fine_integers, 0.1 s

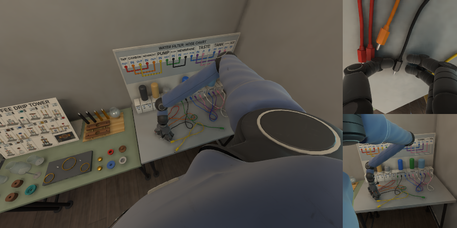R 538 -262 3, -1 2 -100, -87 -49 -1, 26, tips 0 -25 159, 15 24 160, -15 24 160. Base. Head -34 52. Camera 118 -50 904, 51 -35 -79, -57 -82 0
53817,-26174,257,-27006,15700,271,2613,0,-2494,15860,1517,2379,15978,-1517,2360,15998,0,0,0,-6011,9014

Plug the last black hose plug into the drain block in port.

53814,-26190,223,-27004,15699,273,2362,0,-2296,15862,1517,2154,16072,-1517,2162,16000,-1,-1,0,-6007,9014
